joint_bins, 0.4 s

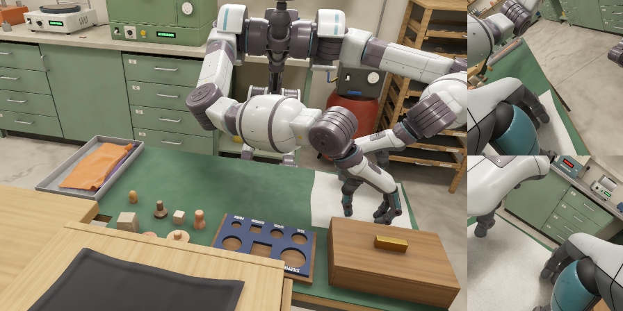R joints 110 1 -64 63 81 -72 -31, 831 263 29, 0 0 -100, 9 100 0, 49, tips 21 23 153, 30 93 155, 5 93 154. L joints 114 65 -78 103 117 -73 -62, 672 278 28, 0 -1 -100, 8 100 -1, 49, tips 21 -23 153, 30 -93 155, 6 -93 154. Torso joints 271. Camera 1501 22 576, -84 -11 -53, -15 99 3

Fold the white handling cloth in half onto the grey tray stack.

127 128 128 128 127 129 127 107 128 128 128 128 128 128 128 128 128 126 128 128 128 127 129 127 106 128 128 128 128 128 128 128 128 128 128
